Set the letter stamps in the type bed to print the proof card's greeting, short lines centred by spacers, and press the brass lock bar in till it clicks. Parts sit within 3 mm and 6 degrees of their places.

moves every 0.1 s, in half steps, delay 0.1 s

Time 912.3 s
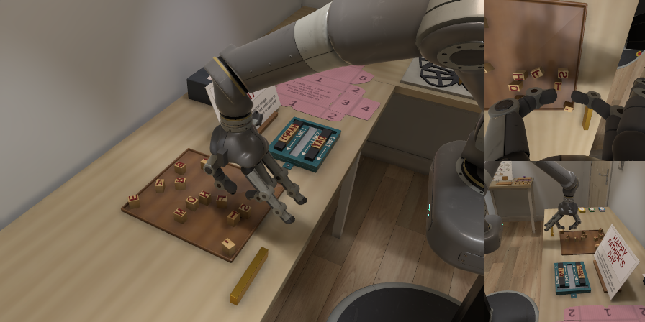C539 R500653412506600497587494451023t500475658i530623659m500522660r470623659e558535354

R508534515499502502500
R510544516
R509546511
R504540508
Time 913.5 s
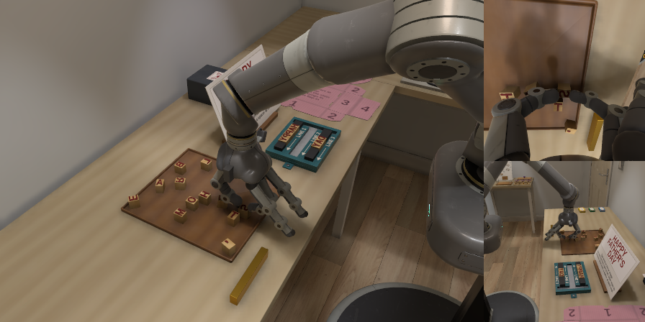C539 R502666416504600497587495450016t500479658i530624657m500518661r470621660e552540357

Rt500503499i500492506m500495498r500496503
Ri500492506r500498501
R501500498i500492506
R501486498i500492505r500502499
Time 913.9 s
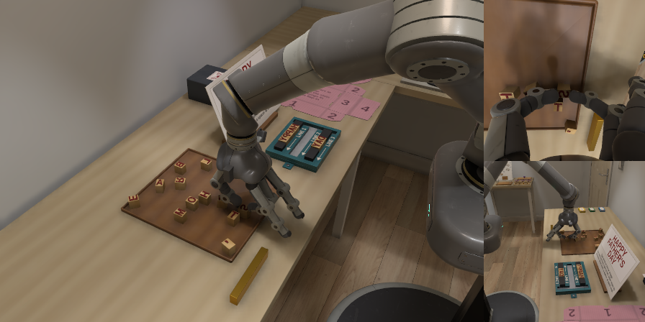C539 R502666416504600497587495450016t500478658i530616664m500518660r470612667e552540357

R500468500i500493505
R499450502
R501440503498496499500
R507446511499482497500
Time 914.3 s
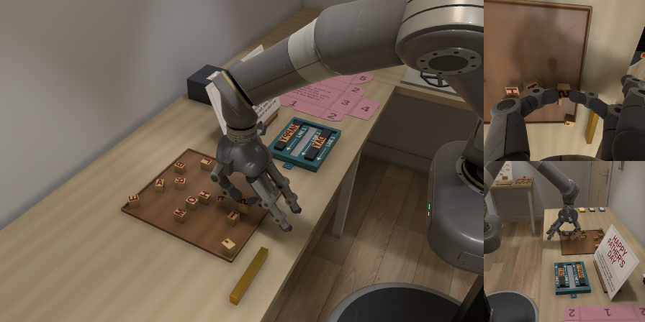C539 R502658416504600497587495451016t500478658i530607670m500518660r470614666e556534357

R512460521499464497500
R520478536499442496500
R529494547500422494500
R532500552500412494500
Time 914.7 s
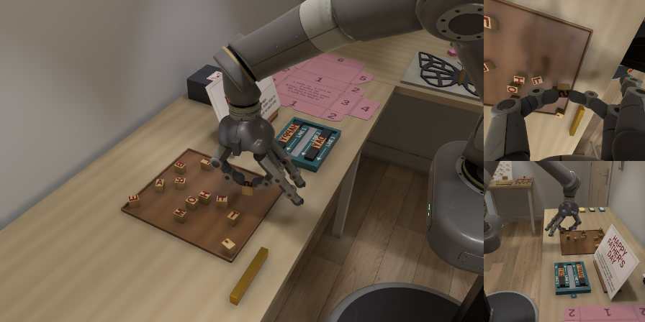C539 R505650420507600498597493476016t500478658i530606671m500518660r470614666e559529363

R534500553500408494500
R534500551502408494500
R536500551502408494500
R536500553503408497500
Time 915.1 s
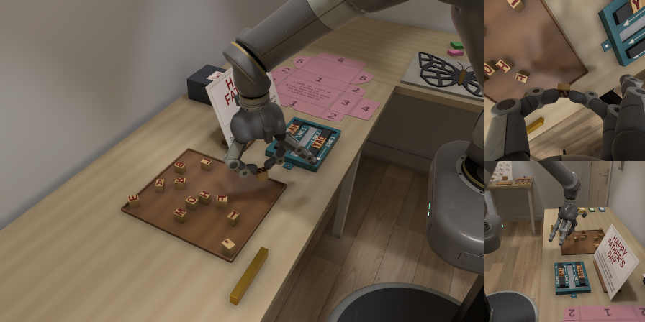C539 R512651432511599505589488544016t500478658i530606671m500518660r470614666e562522374

R536500553505408497500
R536498551505408497500
R536498551505408497500
R536500553506406500500
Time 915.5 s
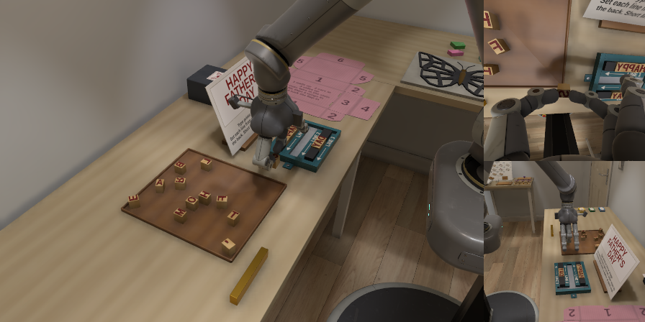C539 R521650445505599515529484594016t500478658i530606671m500518660r470614666e572514388

R536500553506408500500
R534502546506420502500
R529506541504432501500
R524506537504438501500
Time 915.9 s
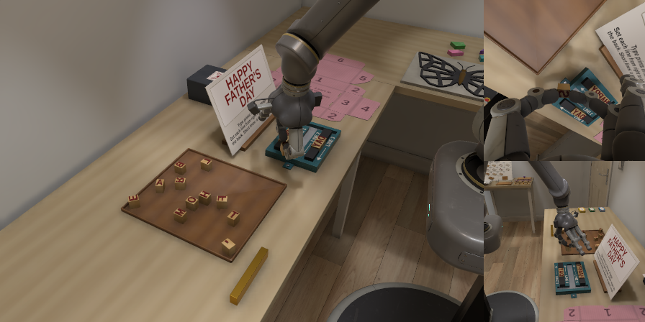C539 R527651455495598519472481594016t500478658i530606671m500518660r470614666e579510397

R521508532503446503500
R521510528501454503500
R517510526501458503500
R515510526501460503500
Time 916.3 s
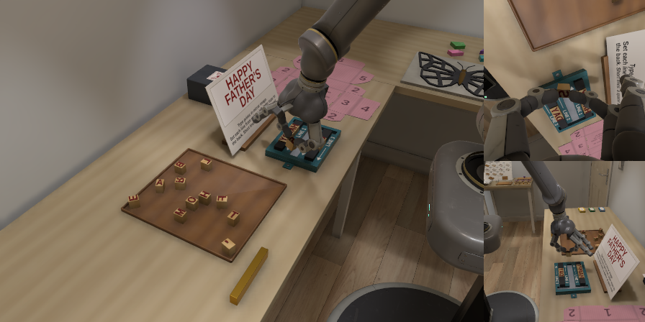C539 R532653463486598517436478573016t500478658i530606671m500518660r470614666e585508407

R517514524501460503500
R516518522501464503500
R509516511501478503500
R503510503500492500500
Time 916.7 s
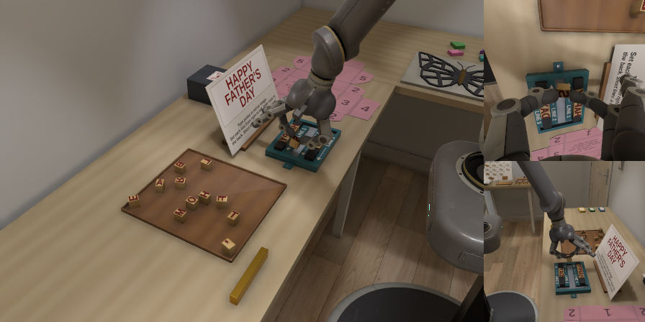C539 R536656468479597512416476549016t500478658i530606671m500518660r470614666e589509418

R500506500
R500502500500500500500
hold
hold
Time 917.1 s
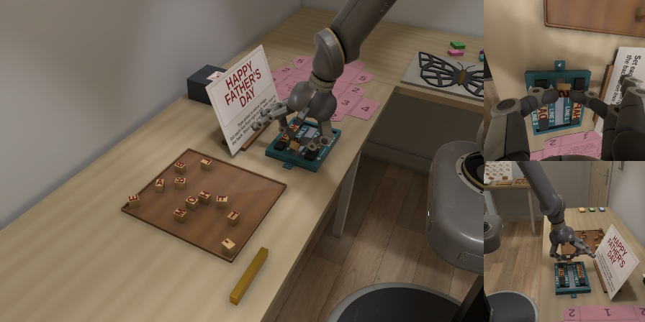C539 R536657468479597512415476548016t500478658i530606671m500518660r470614666e588509418

hold
R500506500
R500512500
R500516500t500503498m500496499r500499501
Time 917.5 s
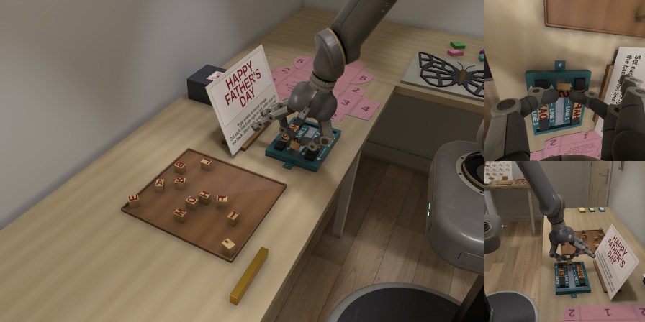C539 R536658468479597512415476548016t500478658i530606671m500518660r470614666e588509419

R500514500
R500510500
R502508501
R503504499
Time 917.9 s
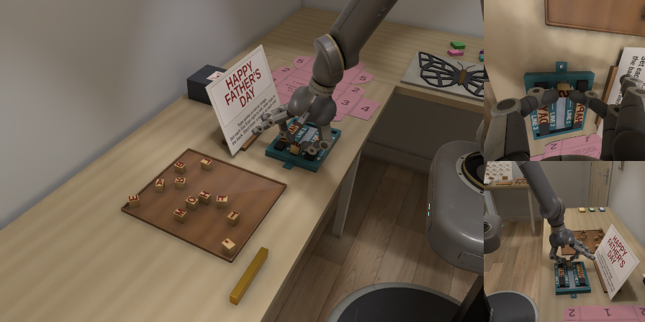C539 R536661468479597512415476548016t500479658i530606671m500518661r470613667e586511421

R501502496499500497500
R499502497495500494500
R497504501495500490500e473508492
R497504501493500487500
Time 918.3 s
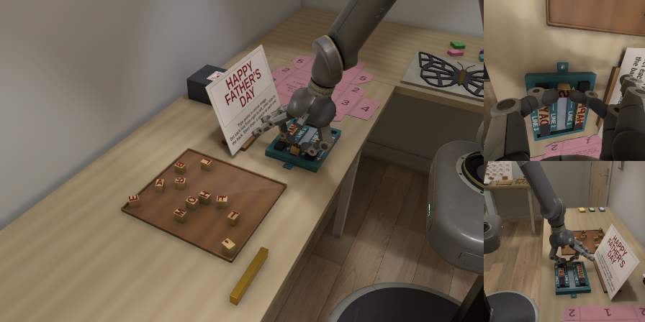C539 R536662468481598511415478548016t500479658i530606671m500518661r470613667e585511421

R496506501493500487500
R496508501493500487500
R496510501493500487500
R496508501495500490500
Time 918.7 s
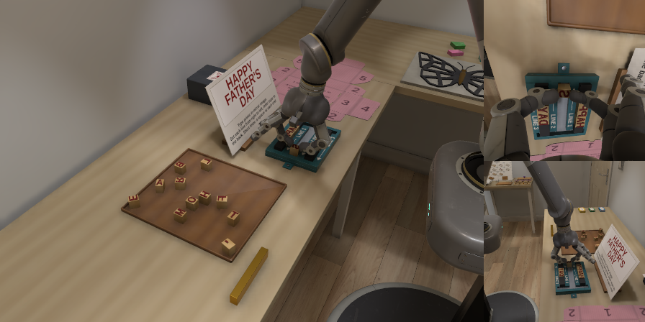C539 R535663468491599505413490549016t500479657i530606671m500518661r470613667e577514420

R496506499496500492500
R497502497497500495500
hold
hold
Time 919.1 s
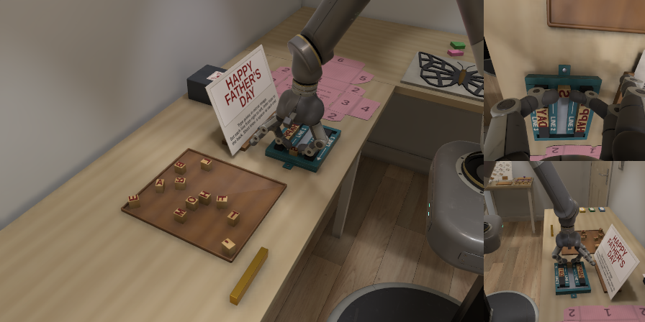C539 R535664468496600502413496549016t500479657i530606671m500518661r470613667e574516420

R500502500
hold
R500500500
Rt500502499m500496498
Rt500501500m500499499
R500498500t500499500m500501500
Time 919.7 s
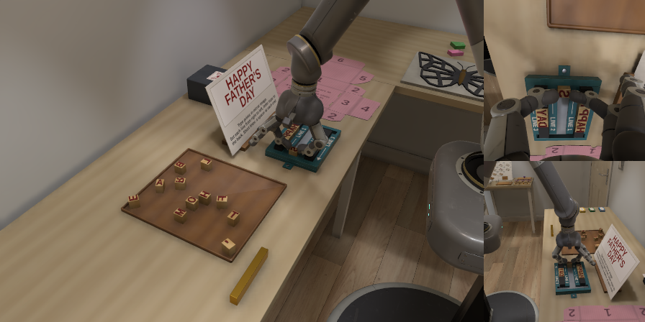C539 R534664468496600502413496549016t500479657i530606671m500518661r470613667e574516420

Rt500498500m500502500
R500496500t500496500m500504500
R500488500t500497500i500508494r500505496
R500476500i500513491m500502499r500507495
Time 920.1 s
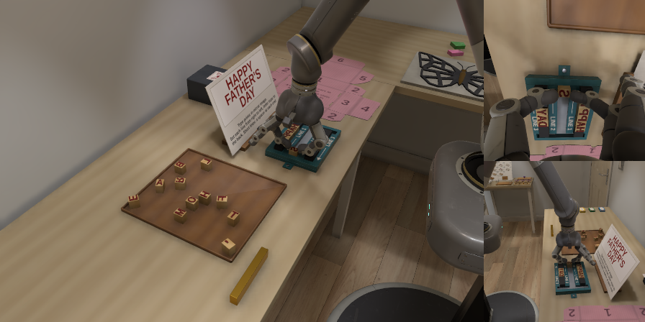C539 R534663468496600502413496549021t500477658i530606671m500521661r470613667e575515420

R496460492i500514490r500510492
R491448482500502500500i500510492r500509493
R478454457500506500500i500505495r500506495
R465468432500508500500i500504497r500503497
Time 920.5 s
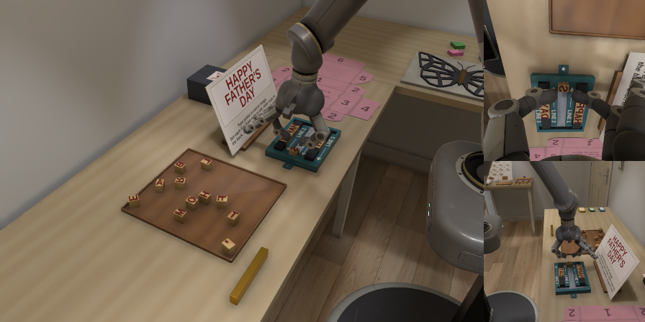C539 R533655466496600502413495550023t500475657i530621660m500522660r470621660e579512416

R453484410500510500500i500503497
R447494397500510500500i500505496
R444498392500510500500
R444500392499512502500
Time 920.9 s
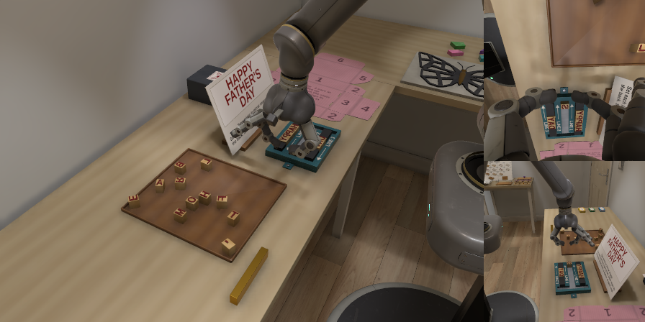C539 R522651444496600503418495557024t500475657i530624658m500522660r470624657e581509403

R444500392499512502500
R444500392500512500500
R444500392500512500500e478510451
R445502395499512502500e476512450
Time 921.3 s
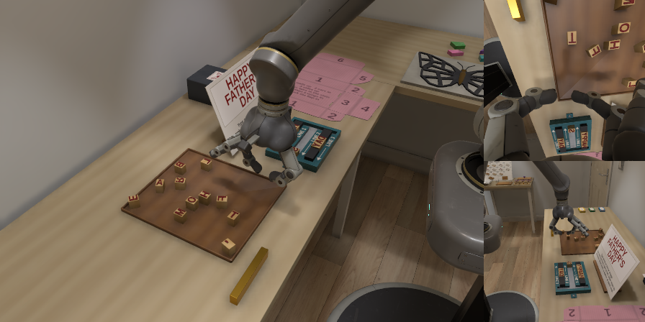C539 R511651423496600504423494563024t500475657i530625657m500522660r470624657e578510396

R447502397499510502500
R449504404499510502500
R460504422497508501500
R475504448497504501500
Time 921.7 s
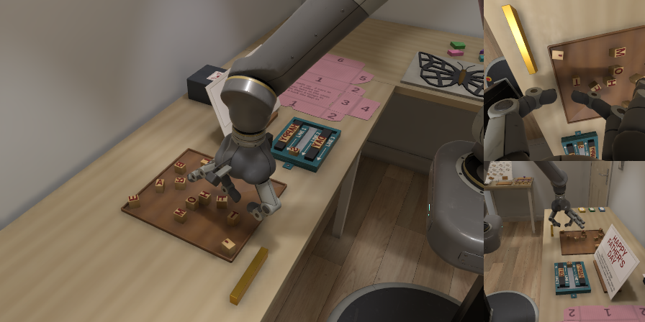C539 R498652398496600505429494570024t500475657i530625657m500522660r470624657e571514384

R487502475499502502500
hold
R498500499
hold
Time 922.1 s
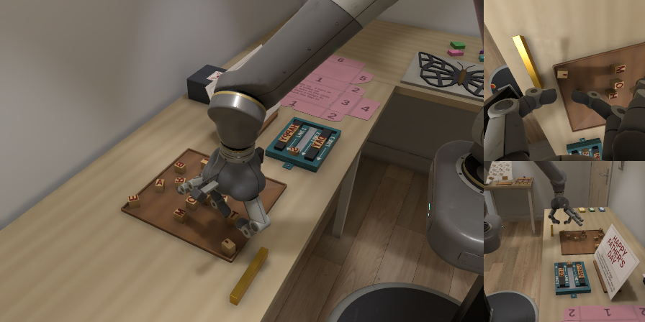C539 R496652393495600505430493572024t500475657i530625657m500522660r470624657e570515382

hold
R502500501
hold
hold
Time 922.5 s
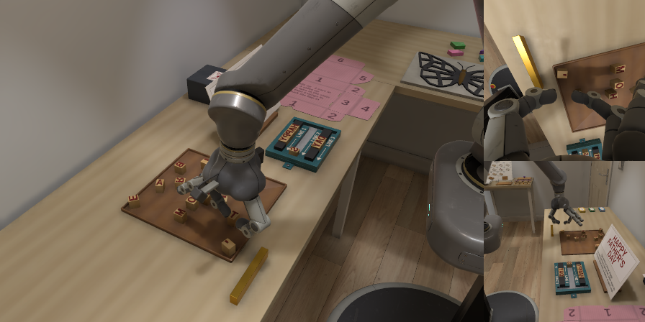C539 R496652393495600504430493571024t500475657i530625657m500522660r470624657e570515382

hold
R497510497
R492522491501502498500
R489538488
R490546486500502500500
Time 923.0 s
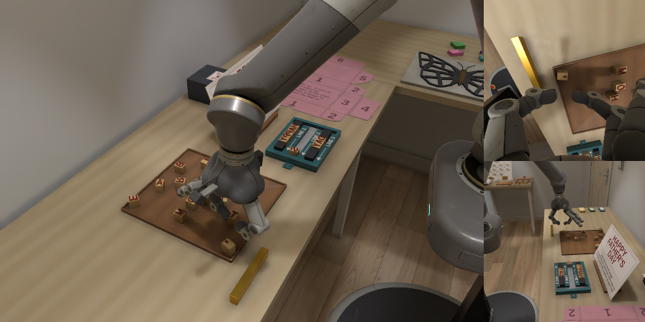C539 R495655392496600505431494572024t500475657i530625657m500522660r470624657e566518381

R492546491
R495540494500502500500
R497528497
R499512497t500504500m500496500
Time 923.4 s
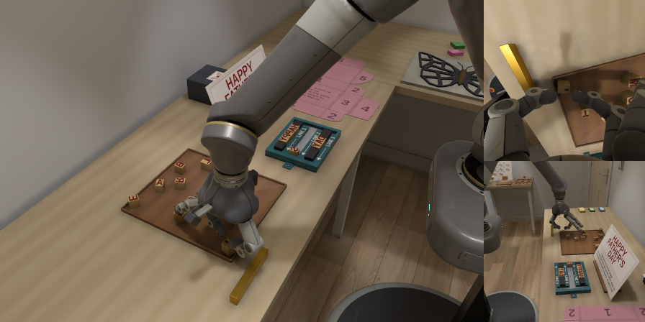C539 R493665390497600505432494573024t500475657i530625657m500522660r470624657e560522379

R500502500t500505500m500495500
R502502501m500495500
Rt500504500m500495500
Rt500499500m500498499
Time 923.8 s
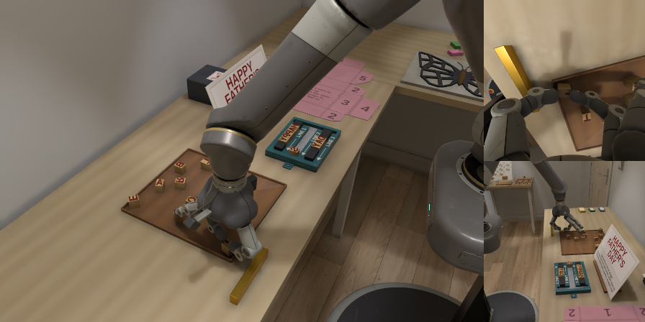C539 R493666390496600505432494573017t500479658i530625657m500519660r470624657e560522379

Rt500501499i500495504m500496498r500495504
Ri500493506r500493506
Rt500502499i500493506m500495498r500492506
Ri500492506r500492506
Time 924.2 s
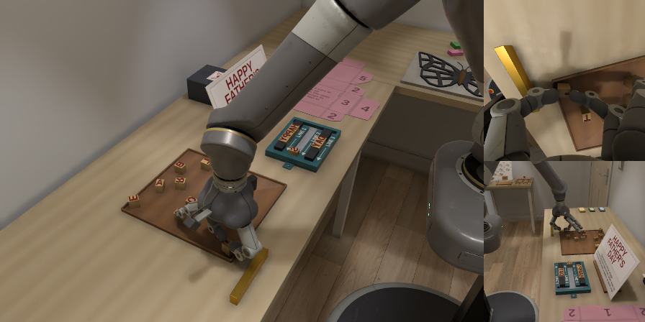C539 R493666390496600505432494573017t500478658i530619662m500518660r470618662e560522379

R500498500i500492506r500492506
R500484500i500493505r500493505
R499468502i500493504r500492505
R501448503
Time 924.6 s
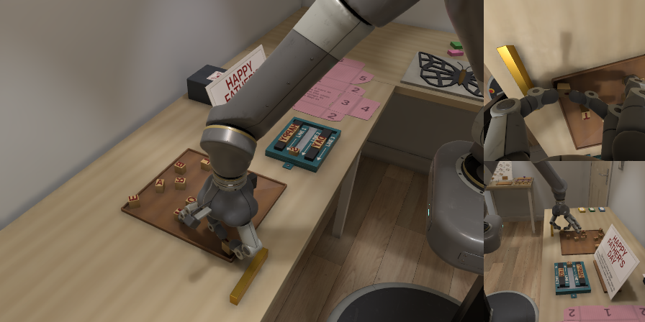C539 R493663390496600505432494573016t500478658i530610668m500518660r470609669e562521379

R505438506i500496502
R512444521500498500500
R524460543501494503500
R538480573503492503500
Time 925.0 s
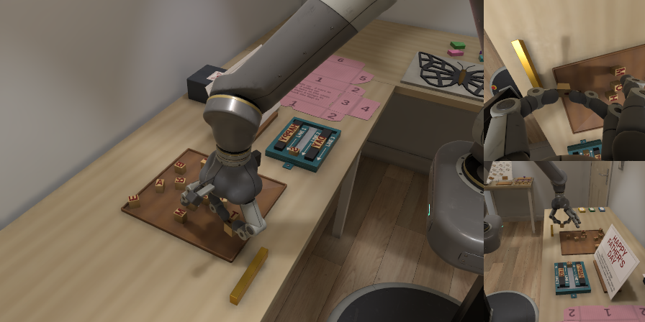C539 R495652393495600505431493572016t500478658i530606670m500518660r470606670e569516381

R550494594505490504500
R557500604505490504500
R562500610505490506500
R562502610505488506500
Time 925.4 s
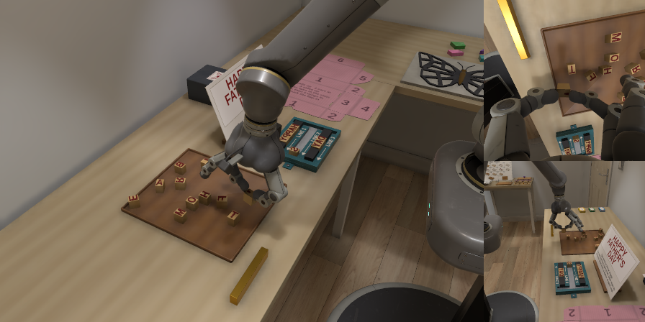C539 R508650417490599508425488565016t500478658i530606670m500518660r470606670e579510392

R562502610505488504500
R560500609505488504500
R560500607505490506500
R559504605505490506500
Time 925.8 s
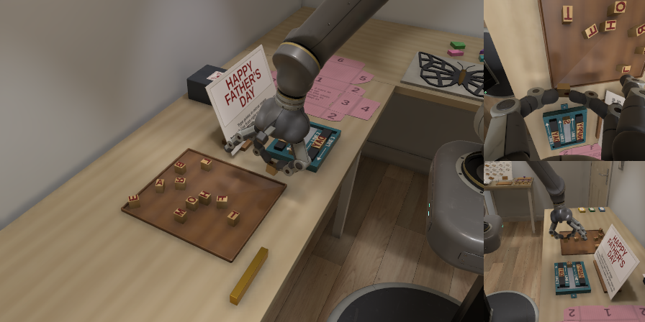C539 R521651441485598509420483558016t500478658i530606670m500518660r470606670e586507402

R555508599505490506500e512500533
R550512594505490504500e504504533
R549516589505490504500e495506536
R545518582505492506500e490508537
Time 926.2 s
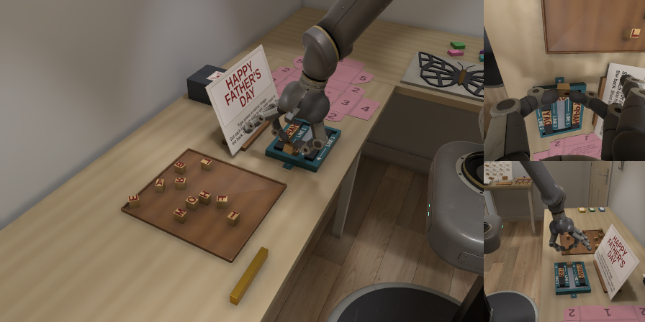C539 R531653460481598511417479552016t500478658i530606670m500518660r470606670e588507408

R534520563503494503500
R523520541502496501500
R511514518502498501500
R503508505
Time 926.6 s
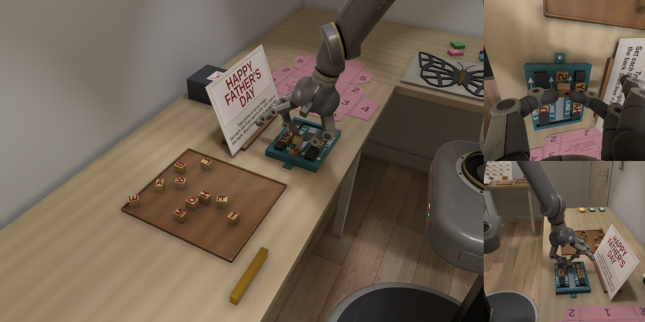C539 R538657473479597511416476548016t500478658i530606670m500518660r470606670e586510417

hold
hold
hold
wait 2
R501506498
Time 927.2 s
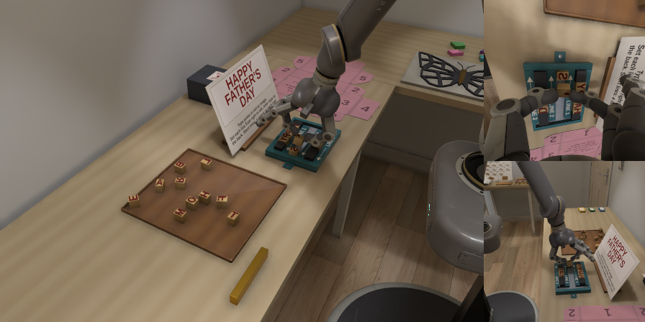C539 R538657473479597512416476548016t500478658i530606670m500518660r470606670e586510418

R501512498500498500500
R501516498
R500516500
R500512500
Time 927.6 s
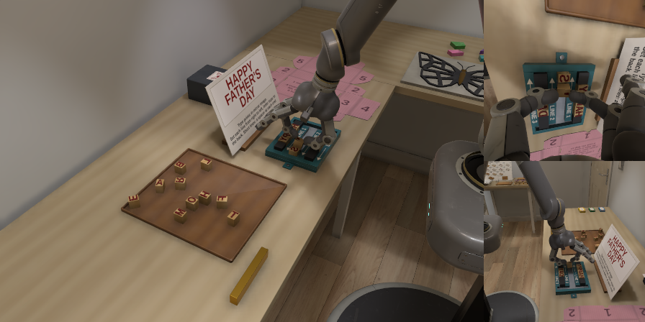C539 R538661472479597512415476547016t500478658i530606670m500518660r470606670e584511420

R500508500
R503504499t500503498i500499501m500496499
R503502499
R500502500495500494500
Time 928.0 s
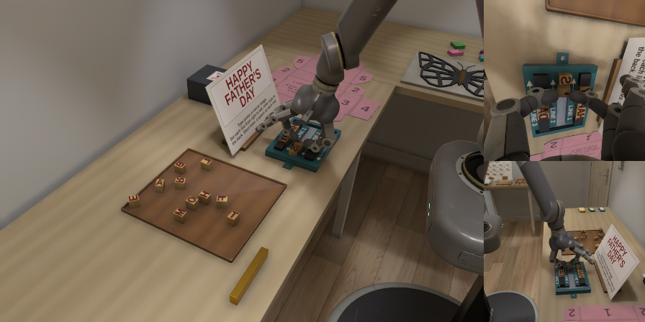C539 R538662472479597512415476547016t500478658i530606671m500518660r470606670e584511421

R497502501493500489500
R496504501493500487500
R496504501493500487500
R496506501493500487500
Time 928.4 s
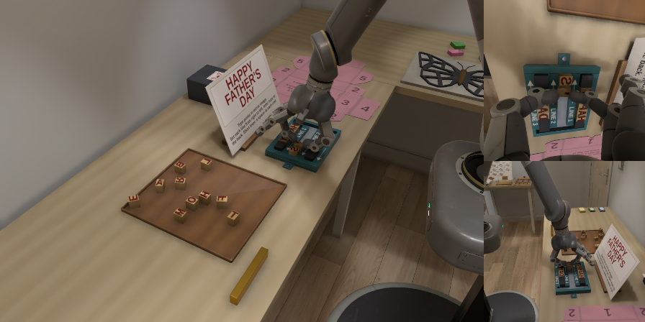C539 R538662472486599507414484548016t500479657i530605671m500518661r470606670e579513420

R496508501493500487500
R496508501495500490500
R494506498496500492500
hold
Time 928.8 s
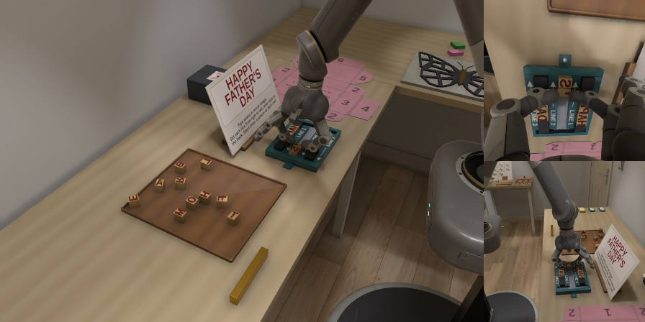C539 R537664472494600503413494549016t500479657i530605671m500518661r470606670e573516419

R499502497
hold
hold
R500500500t500501500m500498499
Rt500500501m500499500
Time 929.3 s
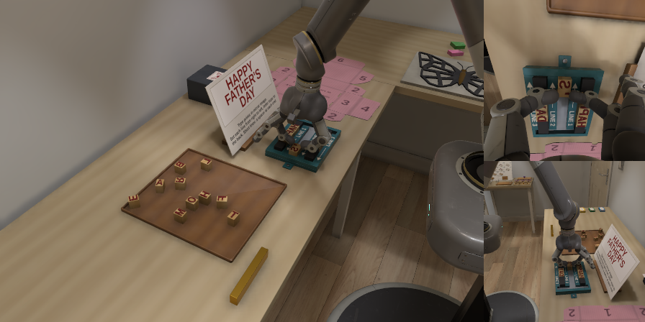C539 R537664472495600502413495549016t500478658i530605671m500518661r470606670e572517419

Rt500498500m500502500
R500498500t500497500m500503500
R500486500m500504500
R500474500i500509494r500508495
R497458495500506500500i500514491m500502499r500513492
R492450487501516498500i500515489r500513491
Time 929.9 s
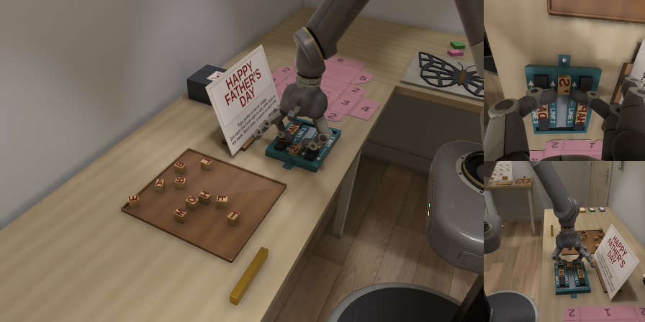C539 R537661472495600502413494549022t500476658i530607670m500522661r470607670e573515418

R482454471501538498500i500510492r500510492
R472466457498560499500i500505496r500505495
R461484450498574499500i500503497r500503497
R454496448501578498500i500505496e468510442
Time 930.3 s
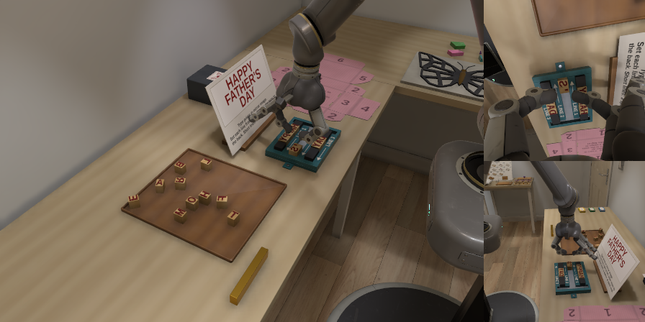C539 R533652466496600503430495571024t500476657i530619662m500522660r470618662e577512408

R445500447501582498500i500503497e459518439
R437500448500586500500r500504497e454524441
R430502450498588499500r500505496e448532439
R419502451498592499500i500501499r500505495
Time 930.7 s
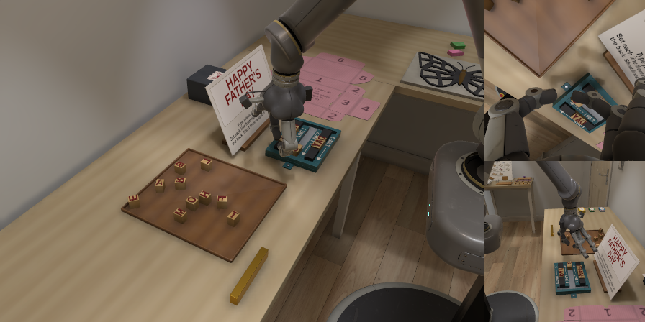C539 R519651453500600505494495600024t500475657i530624658m500522660r470617663e565517392

R410500454500596500500r500505496
R402500458500596500500r500505496
R394502462499596502500r500505496
R387504466499596502500r500504496
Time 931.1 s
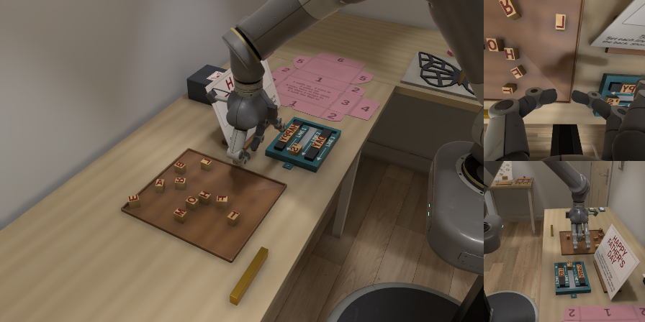C539 R499651443504600503563495578024t500475657i530625657m500522660r470622659e551531378

R381504471499594502500
R378504476499592502500r500502498
R389504479499580502500r500504496
R414506487501560503500
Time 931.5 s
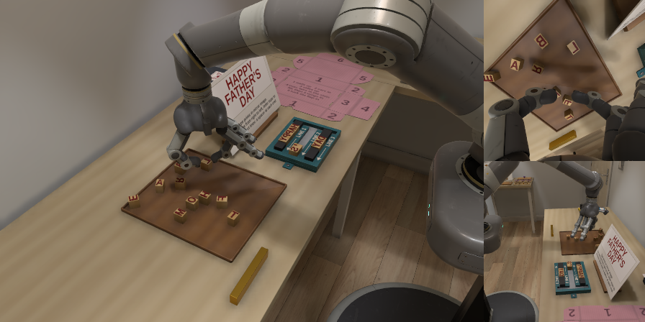C539 R476652437505600501597495525024t500475657i530625657m500522660r470621660e539546374

R445504495501538503500
R477502501499516502500
R494500505499504504500
hold
